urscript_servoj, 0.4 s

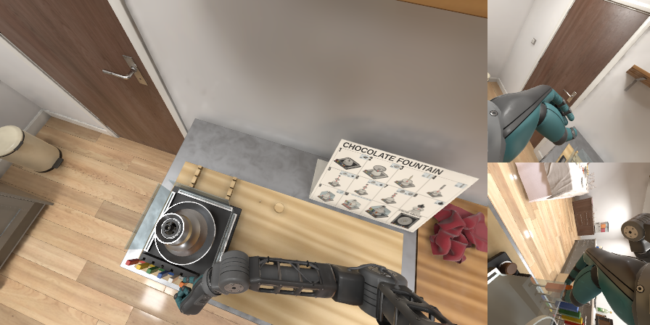R joints 13 19 -81 116 49 -53 -102, 105 176 170, 25 66 -71, -94 33 -2, 3, tips 15 33 125, 16 57 125, 7 45 65, -10 42 57. L joints -50 4 87 127 124 -80 16, 158 490 467, 53 -77 -34, -82 -57 0, 14, tips 15 -32 124, 21 -61 125, 4 -61 125, -13 -61 122. Torso joints 531. Base. Head 0 68. Camera 217 0 870, 37 0 -93, 0 -100 0
servoj([0.2209, 0.3398, -1.4221, 2.0303, 0.8557, -0.9324, -1.7736]) # right
rq_move(247) # right
set_thumb([0.015, 0.033, 0.125]) # right
set_index([0.016, 0.057, 0.125]) # right
set_middle([0.007, 0.045, 0.065]) # right
set_ring([-0.010, 0.042, 0.057]) # right
servoj([-0.8672, 0.0714, 1.5241, 2.2234, 2.1639, -1.3979, 0.2797]) # left
rq_move(218) # left
set_thumb([0.015, -0.032, 0.124]) # left
set_index([0.021, -0.061, 0.125]) # left
set_middle([0.004, -0.061, 0.125]) # left
set_ring([-0.013, -0.061, 0.122]) # left
set_torso([0.531])
set_base([0.000, 0.000, 0.0000])
set_head([-0.0001, 1.1900])

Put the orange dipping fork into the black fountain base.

servoj([0.2209, 0.3399, -1.4220, 2.0290, 0.8565, -0.9322, -1.7744]) # right
rq_move(223) # right
set_thumb([0.016, 0.026, 0.125]) # right
set_index([0.015, 0.065, 0.125]) # right
set_middle([0.007, 0.045, 0.067]) # right
set_ring([-0.010, 0.041, 0.059]) # right
rq_move(217) # left
set_base([0.000, 0.000, 0.0002])
